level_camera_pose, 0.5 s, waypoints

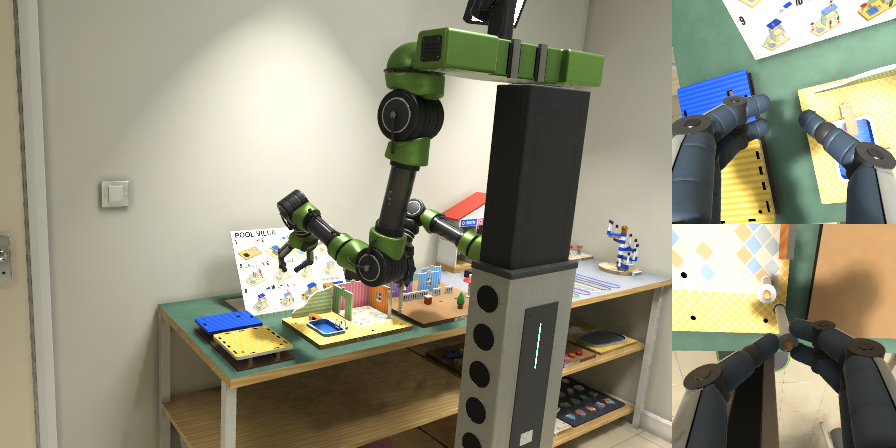R 244 529 1794, 7 99 7, 72 -10 69, 8, tips 0 -12 145, 12 13 146, -12 12 146. L -116 473 1712, -33 87 37, 93 24 28, 24, tips 0 21 145, 12 -20 146, -12 -19 146. Base. Camera 680, 1 19 98, 100 -5 0
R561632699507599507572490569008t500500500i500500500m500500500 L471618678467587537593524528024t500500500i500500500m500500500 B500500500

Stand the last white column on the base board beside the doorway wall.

R531635687507600506572490568000t500507497i500492497m500495498
